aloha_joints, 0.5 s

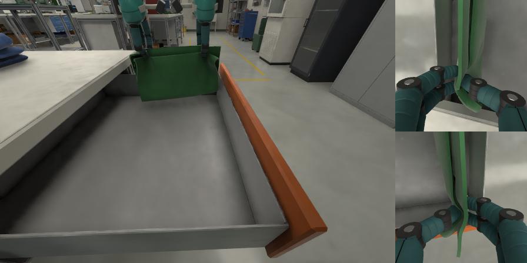R joints 110 25 -73 48 74 -78 45, 695 -19 819, 26 -1 -97, 96 5 26, 0, tips 0 -8 142, 12 8 144, -12 9 145. L joints 107 48 -78 68 -99 73 -133, 686 166 816, 25 1 -97, -97 -3 -25, 0, tips 0 6 141, 12 -9 144, -12 -9 144. Torso joints 384. Base. Head 0 40. Camera 180 0 917, 77 0 -64, 0 -100 0
[1.862, 0.846, -1.359, 1.191, -1.731, 1.282, -2.316, 0.00, 0.000, 0.006, 0.141, 0.012, -0.009, 0.144, -0.012, -0.009, 0.144, 1.928, 0.434, -1.266, 0.840, 1.298, -1.361, 0.788, 0.00, 0.000, -0.008, 0.142, 0.012, 0.008, 0.144, -0.012, 0.009, 0.145, 0.384, 0.000, 0.000, 0.000, 0.001, 0.699]

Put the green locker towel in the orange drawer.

[1.849, 0.845, -1.363, 1.198, -1.745, 1.264, -2.306, 0.00, 0.000, -0.015, 0.129, 0.012, 0.010, 0.135, -0.012, 0.009, 0.136, 1.914, 0.433, -1.269, 0.843, 1.285, -1.344, 0.793, 0.00, 0.000, 0.016, 0.127, 0.012, -0.011, 0.135, -0.012, -0.011, 0.135, 0.384, 0.000, 0.000, 0.000, 0.001, 0.699]
